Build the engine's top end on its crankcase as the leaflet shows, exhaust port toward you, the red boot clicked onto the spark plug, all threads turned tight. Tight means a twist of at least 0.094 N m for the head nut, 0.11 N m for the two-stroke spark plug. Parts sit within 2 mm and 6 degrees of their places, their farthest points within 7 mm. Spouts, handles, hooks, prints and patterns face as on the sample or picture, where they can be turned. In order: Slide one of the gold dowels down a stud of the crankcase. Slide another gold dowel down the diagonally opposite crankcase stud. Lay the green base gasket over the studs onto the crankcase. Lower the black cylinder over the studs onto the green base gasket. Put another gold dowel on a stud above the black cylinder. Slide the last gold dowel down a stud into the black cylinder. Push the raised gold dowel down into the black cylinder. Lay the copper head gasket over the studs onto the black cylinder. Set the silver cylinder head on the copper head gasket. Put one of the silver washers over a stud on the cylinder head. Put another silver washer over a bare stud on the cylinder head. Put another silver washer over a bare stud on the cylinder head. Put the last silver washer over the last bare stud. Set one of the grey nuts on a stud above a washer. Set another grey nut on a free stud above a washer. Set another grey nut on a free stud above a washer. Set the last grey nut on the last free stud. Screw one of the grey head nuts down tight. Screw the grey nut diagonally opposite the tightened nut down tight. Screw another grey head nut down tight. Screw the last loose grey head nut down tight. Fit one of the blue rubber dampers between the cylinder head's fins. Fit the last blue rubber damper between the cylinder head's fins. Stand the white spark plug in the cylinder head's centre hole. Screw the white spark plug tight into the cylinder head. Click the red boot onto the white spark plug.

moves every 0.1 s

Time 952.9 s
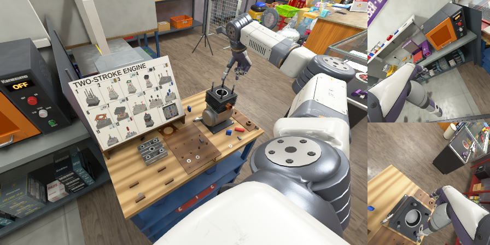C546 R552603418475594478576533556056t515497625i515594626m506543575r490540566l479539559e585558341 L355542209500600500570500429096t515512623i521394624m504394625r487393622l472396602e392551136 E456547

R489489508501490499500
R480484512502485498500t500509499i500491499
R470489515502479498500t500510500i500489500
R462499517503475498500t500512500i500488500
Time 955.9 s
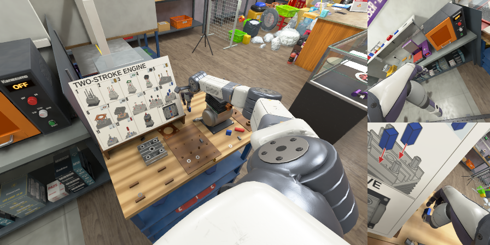C546 R501655429504600492454509588011t515528624i516565626m506544574r490540566l478539559e559585347 L355542209500600500570500429096t515512623i521394624m504394625r487393622l472396602e392551136 E456547

R490521492507501504500
R495520496
R498518498
R500514500
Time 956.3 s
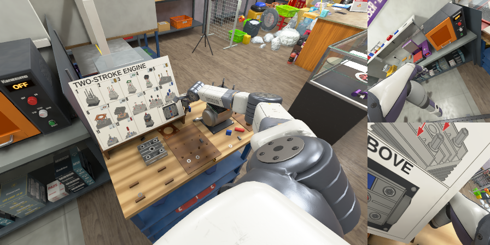C547 R498663427500600499455500589011t515528624i516565626m506544574r490540566l478539559e560588346 L355542209500600500570500429096t515512623i521394624m504394625r487393622l472396602e392551136 E456547

R500511500
R500507500
hold
hold
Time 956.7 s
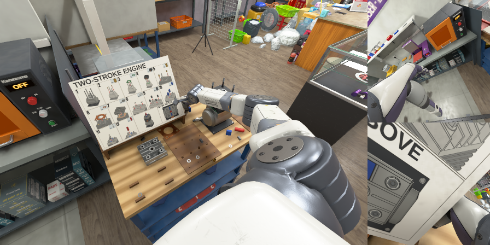C546 R498667427500600499455501589011t515528624i516565626m506544574r490540566l478539559e558589346 L355542209500600500570500429096t515512623i521394624m504394625r487393622l472396602e392551136 E456547

hold
Rt500504501i500494500
hold
Rt500505500i500493500
Rt500506500i501493500
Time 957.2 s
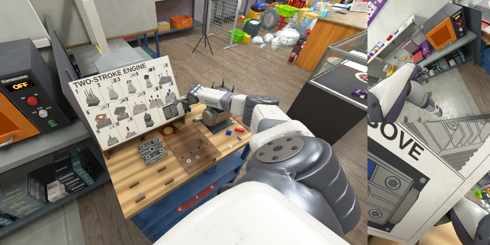C546 R498667427500600499455501589004t515532625i516559626m506544574r490540566l478539559e558589346 L355542209500600500570500429096t515512623i521394624m504394625r487393622l472396602e392551136 E456547

Rt500506500i501494500
Rt500502499i501496499
Rt500506497i501492497m500500498r500500498l501500499
Rt501510496i502490496m500500497r500500497l501500497
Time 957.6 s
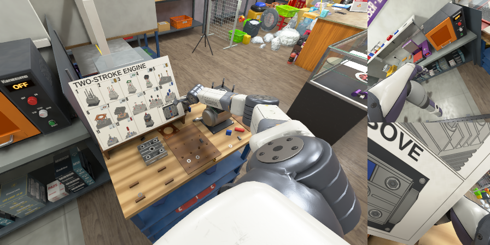C546 R498666427500600499455500589002t515533625i516556626m506544574r490540566l479539559e558589346 L355542209500600500570500429096t515512623i521394624m504394625r487393622l472396602e392551136 E456547

Ri501491497m500500497
Rt501511497i501491497m500500497r500500497l501500498
Rt501510498m500500497r500500497l500500498
Rm500500497r500500497l500500498
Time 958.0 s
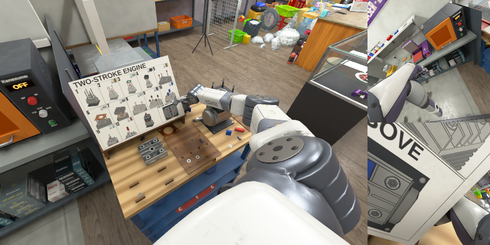C546 R498666427500600499455501589001t515534624i516556626m506544570r490540562l479540556e558589346 L355542209500600500570500429096t515512623i521394624m504394625r487393622l472396602e392551136 E456547

hold
Rm500500497r500500497l500501498
R500497500t502514495i502486495m500500497l500501498
R500492500t502516495i503485494m500500497r500501497l500501498
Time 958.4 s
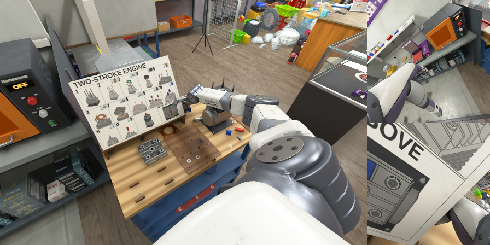C547 R498666427500600499455501589001t515534625i516556626m506544566r491540559l479540553e559589346 L355542209500600500570500429096t515512623i521394624m504394625r487393622l472396602e392551136 E456547

R501484501m500500497l500501498
R502475502i503484494
R506467504m500501498r499501499l500501499
R510462506
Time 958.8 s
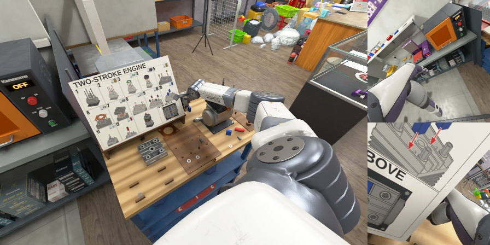C547 R499660427500600500455500589000t515535625i517556626m506544564r491541557l478541551e562585346 L355542209500600500570500429096t515512623i521394624m504394625r487393622l472396602e392551136 E456547

R513462508
R513465507500502500500t503515495r500502499
R515470504500507500500
R518471502500513500500
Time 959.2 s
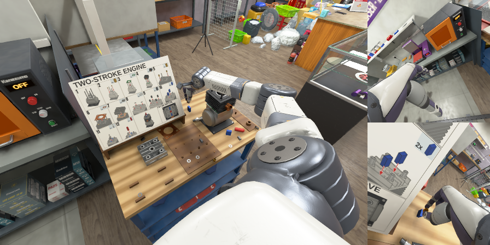C546 R503646430500600500456500590001t515535625i517556626m506545563r490542556l478542551e567579347 L355542209500600500570500429096t515512623i521394624m504394625r487393622l472396602e392551136 E456547

R522468500500520500500
R527463499500526500500
R530459499500529500500
R532457499500531500500e514480498
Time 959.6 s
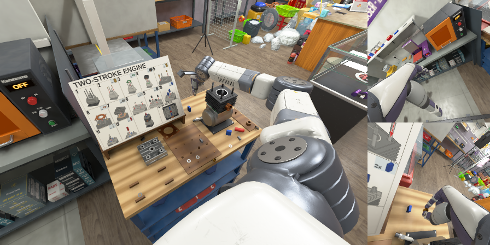C546 R514631430500600500488500599001t516535625i517556626m506545563r490543556l478542551e574573345 L355542209500600500570500429096t515512623i521394624m504394625r487393622l472396602e392551136 E456547

R532458499500531500500e510482499
R533458498499531500500e507484500
R533458497499531500500e504486501
R534458496499531500500
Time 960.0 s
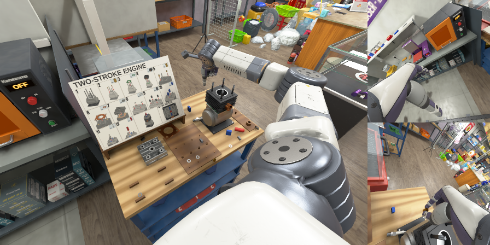C547 R526615429499600500528500596001t516535625i517556626m506545563r490543556l478542551e578566345 L355542209500600500570500429096t515512623i521394624m504394625r487393622l472396602e392551136 E456547

R534461494500530499500
R534465492500529499500
R532472491499526499500
R530481491499521500500
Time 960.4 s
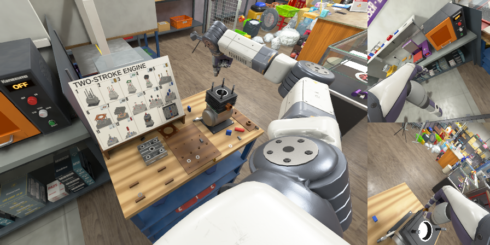C546 R538602427500600501559499581001t516535625i517556626m506545563r490543556l478542551e579563345 L355542209500600500570500429096t515512623i521394624m504394625r487393622l472396602e392551136 E456547

R524492493499515500500
R517502495500510500500
R509509497500506500500
R504511499
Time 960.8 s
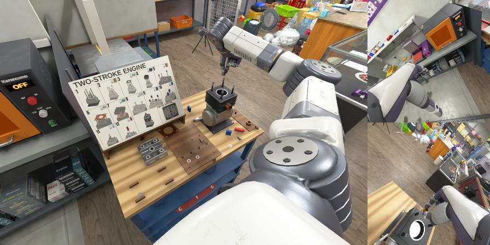C546 R547600424500600501574500567001t516535625i517556626m506545563r490543556l478542551e582561343 L355542209500600500570500429096t515512623i521394624m504394625r487393622l472396602e392551136 E456547

R500509500
hold
hold
hold
R500500500
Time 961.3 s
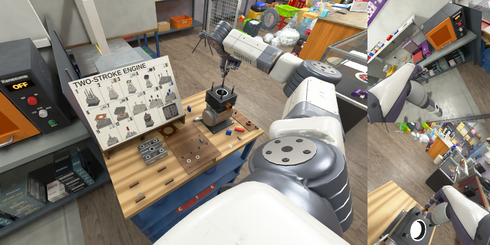C546 R547602424500600500574500567001t516535625i517556626m506545563r490543556l478542551e582562343 L355542209500600500570500429096t515512623i521394624m504394625r487393622l472396602e392551136 E456547

hold
Rt504515495i502485494
hold
hold
R500500500500500498500
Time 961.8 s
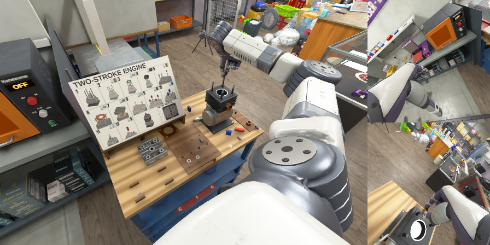C547 R547602424500600500574500567001t517535625i517556626m506545563r490543556l478542551e582562343 L355542209500600500570500429096t515512623i521394624m504394625r487393622l472396602e392551136 E456547

R500501499501500497500
R499502499502500496500
R500504499502500496500
R500505500
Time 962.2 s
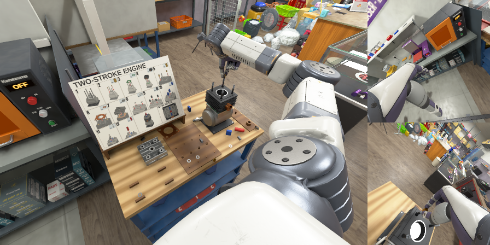C546 R547603424504600502574495567001t518535625i517556626m506545563r490543556l478542551e581562343 L355542209500600500570500429096t515512623i521394624m504394625r487393622l472396602e392551136 E456547

R500506500
R500507500
R500507500t500515494
R500507500
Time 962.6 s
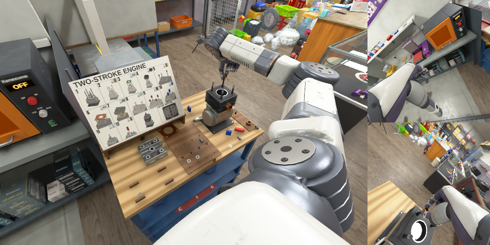C546 R547605424505600502574495567001t517535625i517556626m506545563r490543556l478542551e581563343 L355542209500600500570500429096t515512623i521394624m504394625r487393622l472396602e392551136 E456547

R500507500
R500508500
R500507500
R500507500
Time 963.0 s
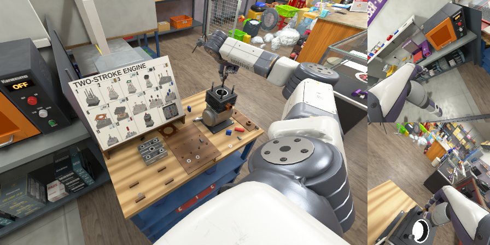C546 R547607424505600502574495567001t516535624i517556626m506545563r490543556l478542551e581563343 L355542209500600500570500429096t515512623i521394624m504394625r487393622l472396602e392551136 E456547

R500507500t502515495
R500507500
R500507500
R500507500
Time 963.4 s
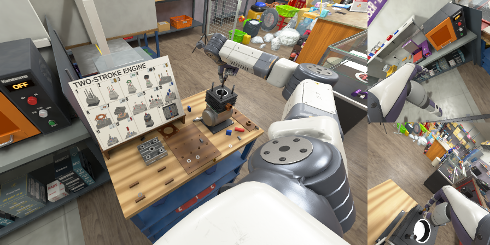C546 R547610424505600502574495567001t516535624i517556626m506545563r490543556l478542551e581564343 L355542209500600500570500429096t515512623i521394624m504394625r487393622l472396602e392551136 E456547

R500508500
R500507501
R500507501
R500505500
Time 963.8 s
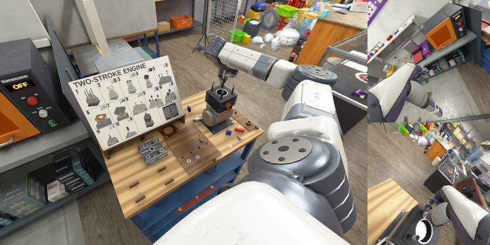C546 R547613424505600502574495567001t516535624i517556626m506545563r490543556l478542551e581564343 L355542209500600500570500429096t515512623i521394624m504394625r487393622l472396602e392551136 E456547

hold
R500500500
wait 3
Rt503515496i501484494
hold
Rt502509498i501490497
Rt500502499i501498499
Rt500498500i501501500
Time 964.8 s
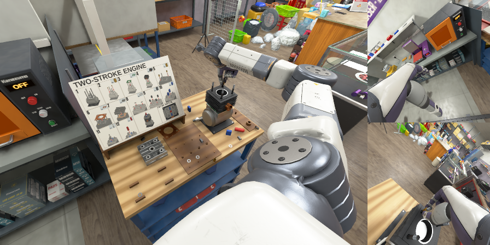C546 R547613424505600502574495567001t516535625i516557626m506545563r490543556l478542551e581564343 L355542209500600500570500429096t515512623i521394624m504394625r487393622l472396602e392551136 E456547

Rt500496500i501503500
Rt500493500i500509500m500500502r500499501l500499501
Rt499493499i499509499r500499502
Rt499498500i498505499m500499506r500498506l501498505
